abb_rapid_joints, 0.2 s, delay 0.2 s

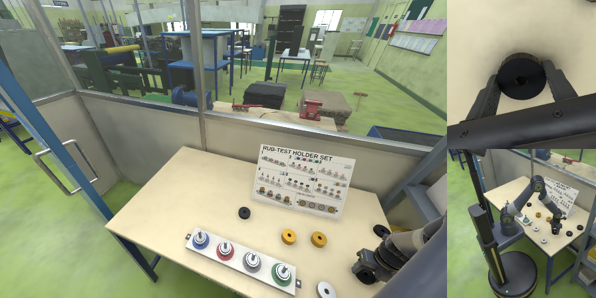R joints 33 48 98 0 34 -33, 407 -225 15, -1 0 -100, -1 -100 0, 57. Torso joints 534. Base. Camera 22 185 753, 74 29 -61, 37 -93 0
MoveAbsJ [33.0,48.2,97.7,0.1,34.5,-32.7], vmax, fine, tool0;
g_MoveTo 56.9;
Set_torso [533.6];
Set_base [0.0,0.0,0.0];

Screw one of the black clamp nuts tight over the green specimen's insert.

MoveAbsJ [31.4,40.1,101.4,0.5,38.6,-60.8], vmax, fine, tool0;
g_MoveTo 46.6;
Set_base [0.0,-0.1,0.0];
